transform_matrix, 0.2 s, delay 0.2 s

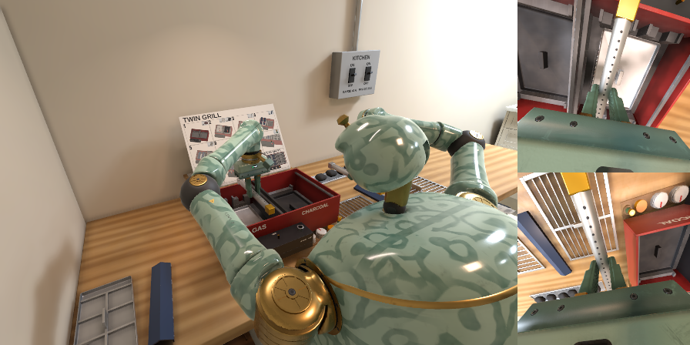R 486 -273 181, 21 0 -98, 0 100 0, 19. L 598 73 155, -2 0 -100, -1 100 0, 19. Base. Camera -125 395 606, 82 -39 -43, -45 -89 -4
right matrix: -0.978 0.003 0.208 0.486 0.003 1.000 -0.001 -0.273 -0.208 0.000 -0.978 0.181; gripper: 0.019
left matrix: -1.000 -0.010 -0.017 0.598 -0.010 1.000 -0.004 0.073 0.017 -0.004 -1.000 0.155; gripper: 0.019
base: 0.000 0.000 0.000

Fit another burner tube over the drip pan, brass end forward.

right matrix: -0.978 0.003 0.208 0.485 0.003 1.000 0.000 -0.272 -0.208 0.001 -0.978 0.182; gripper: 0.000
left matrix: -1.000 -0.010 -0.011 0.604 -0.010 1.000 -0.005 0.073 0.011 -0.005 -1.000 0.123; gripper: 0.000
